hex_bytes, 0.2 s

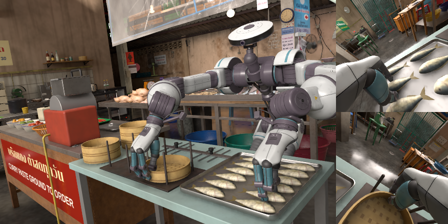R -104 343 880, -1 100 -1, -71 -1 -71, 0, tips 22 50 153, 31 67 154, 6 66 154. L 239 354 691, -1 100 0, 68 0 74, 20, tips 21 -30 153, 22 -86 155, 8 -54 93. Base. Camera 379, -2 15 99, 99 11 0

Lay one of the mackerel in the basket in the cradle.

800800800800800800FFF7D96B788E8158F086E7FB86382F800800800800800800E088017FF80080B8307FF800800800800800800
